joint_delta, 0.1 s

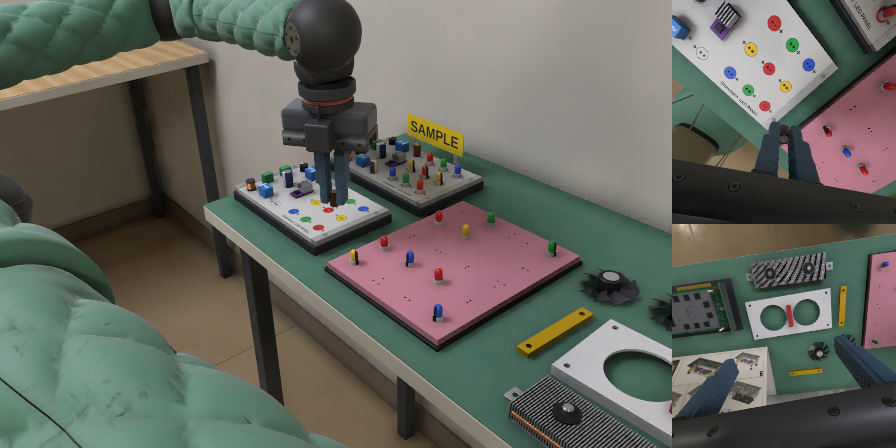R joints 63 87 -36 111 -81 115 -154, 560 -624 247, 0 0 -100, 0 100 0, 110. L joints 90 15 -85 117 91 -94 -50, 541 -153 69, 1 0 -100, 47 -88 1, 11. Torso joints 483. Base. Camera 47 -723 459, 57 65 -50, 73 -68 -5

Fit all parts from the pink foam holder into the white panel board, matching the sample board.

R498501499500500498499500 L492565503549501495327489 T502 B500500500
